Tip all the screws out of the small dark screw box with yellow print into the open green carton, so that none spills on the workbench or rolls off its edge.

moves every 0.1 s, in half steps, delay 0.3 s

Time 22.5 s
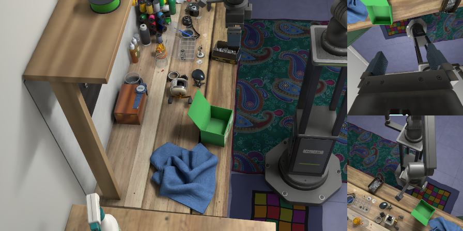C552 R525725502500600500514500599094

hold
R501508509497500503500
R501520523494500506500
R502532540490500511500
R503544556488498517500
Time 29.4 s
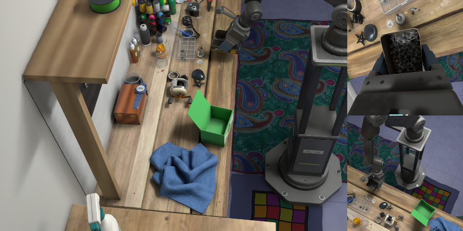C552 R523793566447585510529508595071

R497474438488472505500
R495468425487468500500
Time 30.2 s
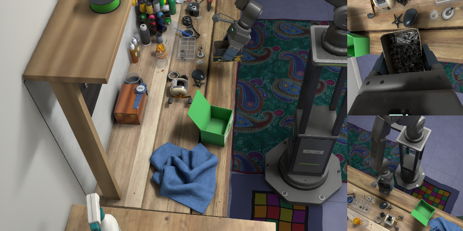C552 R521783540450584478495522597072

R500484416495490482500
R502486415495494482500
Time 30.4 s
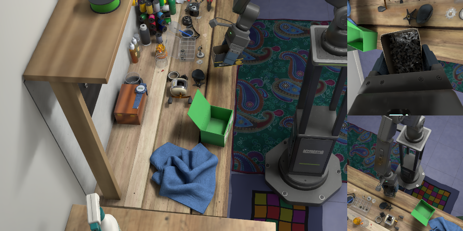C552 R521781530458586472487525596072

R505490413497496482500
R507492412496500480500
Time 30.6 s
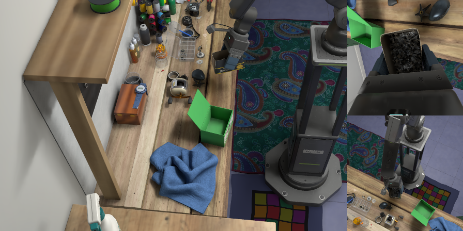C552 R521779521465588469485528595072

R510496409497504478500
R512498405497506476500
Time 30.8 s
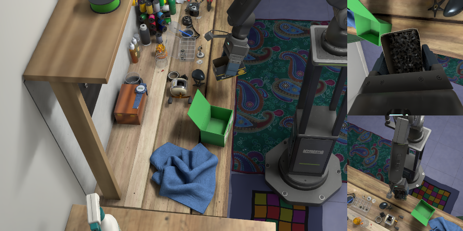C552 R521778514470590468485529594072

R511498401498508474500
R514498399498510474500
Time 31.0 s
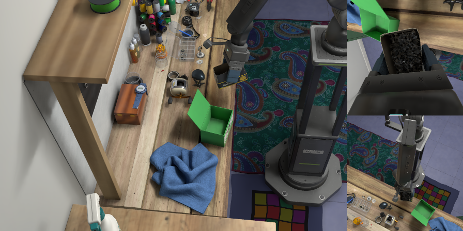C552 R522778505477591467488531594072

R514498399498512474500
R514498406499512477500
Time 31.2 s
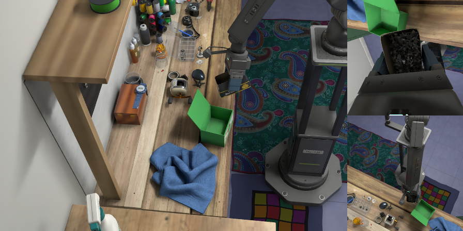C552 R523778492486593467494533594072

R512498418500510479500
R511498432499508483500
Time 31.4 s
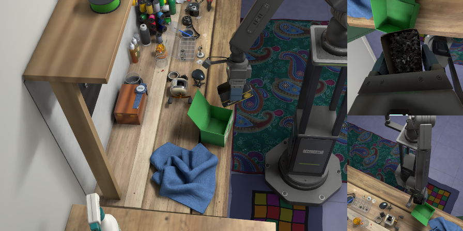C552 R525779484492594467499533594072

R508498450500508487500
R505498466501506490500
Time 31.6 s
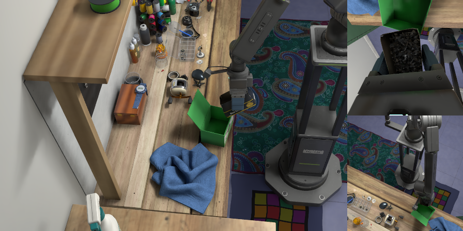C552 R526779472500595468506532594072

R503498484
hold
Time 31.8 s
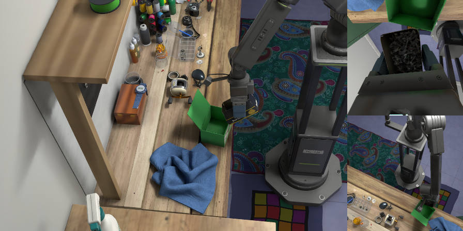C552 R527779467503595468509532594072

R500496500
R498496499498500499500
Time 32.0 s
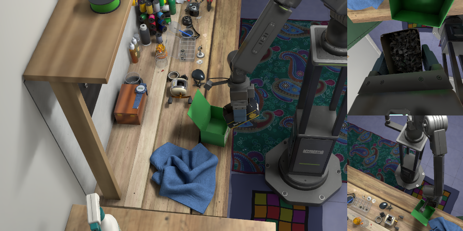C552 R528779464506595468512531594072

hold
hold
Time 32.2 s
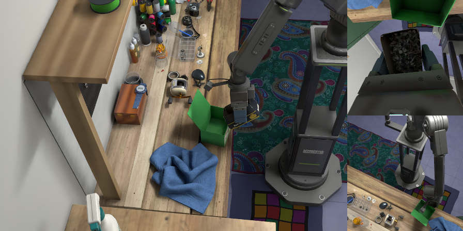C552 R528779464506595468512531594072

hold
hold
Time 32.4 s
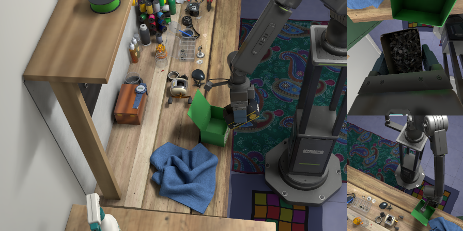C552 R528779464506594468512531594072

hold
hold
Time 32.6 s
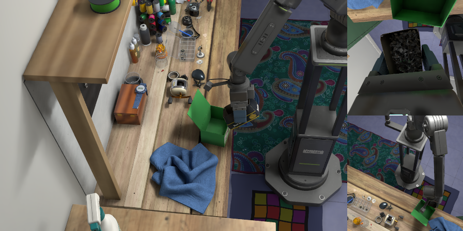C552 R528779464506594468512532594072

hold
hold
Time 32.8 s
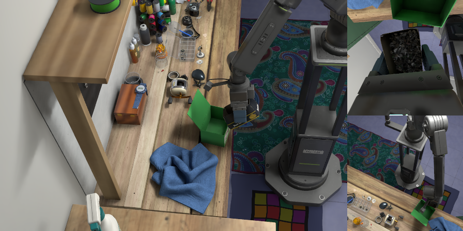C552 R528779464506594468512532594071

R498498499497504495500
R497498497494510492500
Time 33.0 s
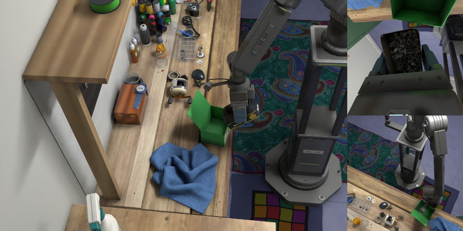C552 R528779464506594468512532594071

R494498494493514489500
R494500494492516487500
R494500494490516486500
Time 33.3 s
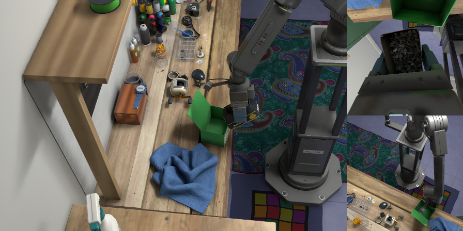C552 R527779464507594466515532594071

R491500495489516488500
R491498495489516488500
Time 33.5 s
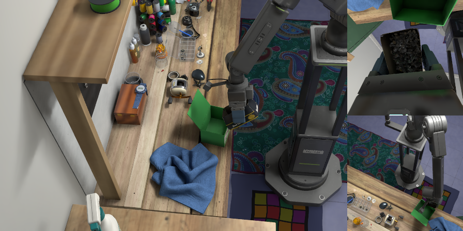C552 R527779463509593464521534592071

R491500495488516486500
R491500495488514486500
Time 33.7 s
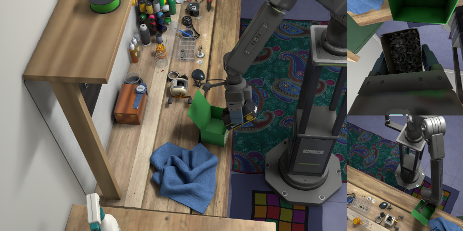C552 R526780463511591461527535590071

R489498494487514487500
R489498496487516487500
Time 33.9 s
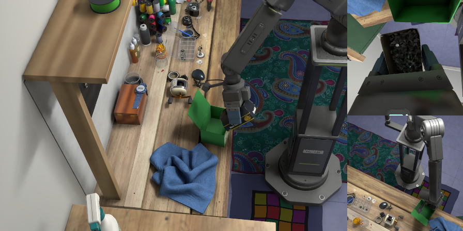C552 R525780462512589457533538587071

R490498497487516487500
R490498497487516489500
